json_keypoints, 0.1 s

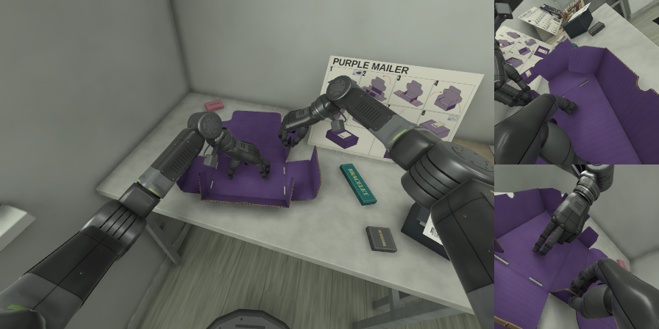R 639 -110 63, 7 3 -100, 9 100 4, 0, tips 15 41 124, 24 54 125, 6 54 125, -10 40 65, -21 40 58. L 536 25 15, 1 -3 -100, -9 100 -3, 96, tips 15 9 123, 24 -102 125, 6 -102 125, -10 -40 66, -21 -39 59. Base. Head 3 44. Camera 109 4 545, 67 4 -74, 5 -100 0
{"right": {"points": [630.3, -114.0, 183.0, 638.0, -120.1, 63.0, 639.8, -100.2, 63.8], "thumb": [15.1, 41.2, 124.4], "index": [23.7, 53.9, 125.3], "middle": [6.5, 54.4, 125.0], "ring": [-9.9, 40.2, 64.7], "little": [-21.2, 39.5, 58.2]}, "left": {"points": [534.6, 28.6, 135.4, 530.9, 83.2, 13.9, 541.0, -32.4, 17.1], "thumb": [14.9, 9.4, 123.2], "index": [23.8, -102.4, 125.4], "middle": [6.4, -102.2, 125.1], "ring": [-9.7, -40.0, 65.8], "little": [-21.2, -39.2, 59.3]}, "base": [0.0, 0.0, 0.000], "head": [0.052, 0.768]}

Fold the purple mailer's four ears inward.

{"right": {"points": [620.2, -110.4, 183.4, 635.7, -117.6, 64.2, 637.5, -97.7, 64.8], "thumb": [20.0, 74.6, 105.6], "index": [19.6, 37.4, 117.3], "middle": [5.1, 38.4, 116.1], "ring": [-9.9, 40.2, 61.7], "little": [-20.7, 39.5, 55.8]}, "left": {"points": [534.4, 29.3, 126.2, 530.4, 78.1, 5.5, 538.8, -22.9, 7.0], "thumb": [13.2, 4.2, 124.2], "index": [23.9, -102.5, 125.6], "middle": [6.4, -96.6, 126.6], "ring": [-9.7, -40.1, 66.4], "little": [-20.4, -38.9, 58.6]}}
